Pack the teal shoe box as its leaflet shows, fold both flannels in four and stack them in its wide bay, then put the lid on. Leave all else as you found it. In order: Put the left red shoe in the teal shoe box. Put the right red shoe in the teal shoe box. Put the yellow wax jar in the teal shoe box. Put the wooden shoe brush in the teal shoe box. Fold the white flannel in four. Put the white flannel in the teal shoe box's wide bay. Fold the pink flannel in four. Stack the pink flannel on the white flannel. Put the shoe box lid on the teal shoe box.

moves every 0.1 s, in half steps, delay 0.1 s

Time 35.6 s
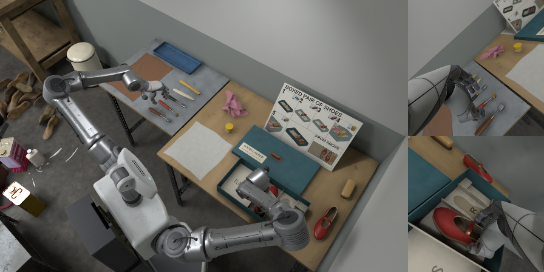C557 R553862387479596517575527439041t514522634i525579635m507578635r489578632e556755323 L426825519501600500422501437046t514480634i525419635m506419635r489418631e332746469

R500500497t501525494i499487498m500494499r500496499
Rt500508499i500496500m500498500r500499500
Rt500499500i500501500m500501500r500501500
hold
Ri500502500m500501500r500501500
Rt500501500i500502500m500502500r500502500
R500496497t500499500i500504500m500504500r500503500
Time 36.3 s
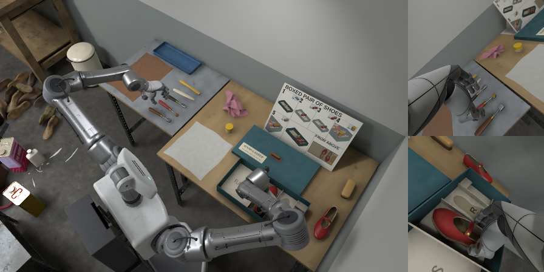C557 R553862387479596517575527439044t513519634i525580635m507578635r489579632e556755323 L426825519501600500422500437046t514480634i525419635m506419635r489418631e332746469

R500478497
R500454497i500504500m500504500
R501432498i500501500m500500501r500501500
R508422496t500501500i500499500m500499500
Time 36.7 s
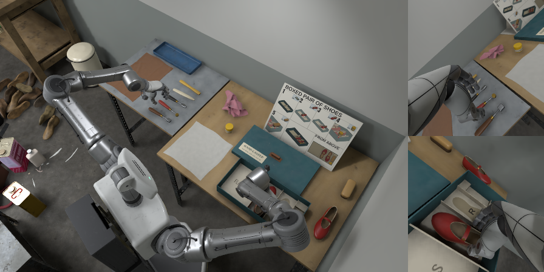C557 R553856387479596517575527439049t513518634i525584635m507583635r489582632e554750320 L426825519501600500422500437046t514480634i525419635m506419635r489418631e332746469

R544434488498500496500i500497500e484466478
R583456479493500492500i500498500
R605478473492500491500t500501500
R611490471493500490500
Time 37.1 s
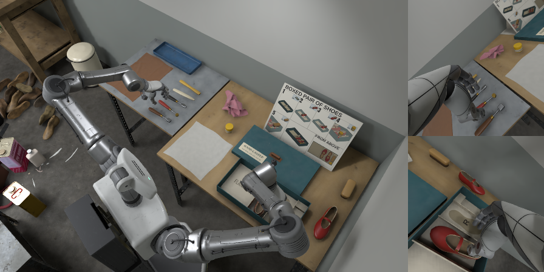C557 R563844385481597515575524439047t513519634i525582635m507581635r489583632e552746315 L425825519501600500422501437046t514480634i525419635m506419635r489418631e332746469

R614494470493500490500
R613492472493500490500e506512505
R611494471491500488500e506512512
R613494472492498487500e508516513
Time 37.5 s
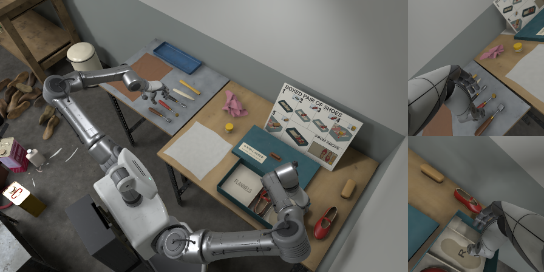C557 R587842380487599510576516438046t513519634i525582635m507581635r489583632e553748313 L426825519501600500422501437046t514480634i525419635m506419635r489418631e332746469

R613494472492498487500
R614492470492500487500
R603494472493500490500
R590496477494500491500
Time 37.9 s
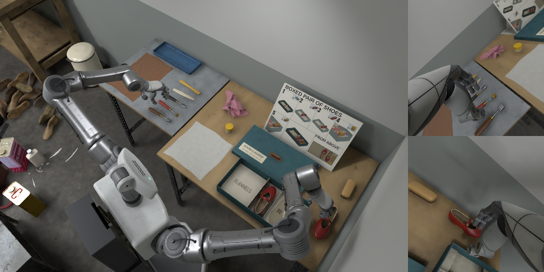C557 R615841374495600503578506437046t513519634i525582635m507581635r489583632e556753317 L426825519501600500422501437046t514480634i525419635m506419635r489418631e332746469

R568498483494500491500
R545498486496500492500e504512521
R523498492
hold
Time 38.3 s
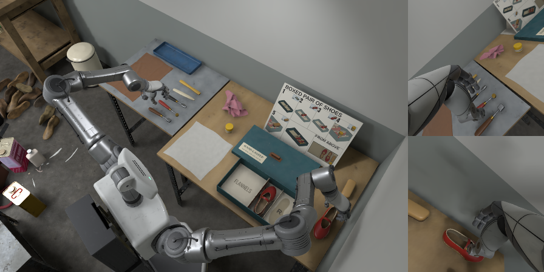C557 R628840371499600499578500437046t513519634i525582635m507581635r489583632e557756320 L426825519501600500422501437046t514480634i525419635m506419635r489418631e332745469

hold
hold
R500528500501502498500t500498500i500502500m500502500r500502500
R500560503t499495499i500505500m500506500r500505500
